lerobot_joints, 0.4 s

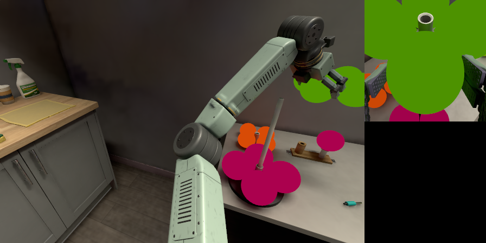R joints -23 98 46 73 102 84 -6, 892 -193 413, 56 -52 -64, -68 -74 1, 98. Torso joints 611. Base. Head 21 30. Camera 240 33 586, 81 31 -50, 36 -93 0
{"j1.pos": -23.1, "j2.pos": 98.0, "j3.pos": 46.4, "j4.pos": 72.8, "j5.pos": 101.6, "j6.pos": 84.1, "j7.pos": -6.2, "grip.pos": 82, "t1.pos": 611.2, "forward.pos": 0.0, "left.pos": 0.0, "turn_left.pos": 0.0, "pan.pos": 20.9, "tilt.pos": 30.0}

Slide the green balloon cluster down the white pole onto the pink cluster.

{"j1.pos": -23.0, "j2.pos": 98.0, "j3.pos": 46.5, "j4.pos": 72.9, "j5.pos": 101.7, "j6.pos": 84.1, "j7.pos": -6.2, "grip.pos": 80, "t1.pos": 611.2, "forward.pos": -0.8, "left.pos": 13.6, "turn_left.pos": 0.0, "pan.pos": 20.8, "tilt.pos": 30.1}
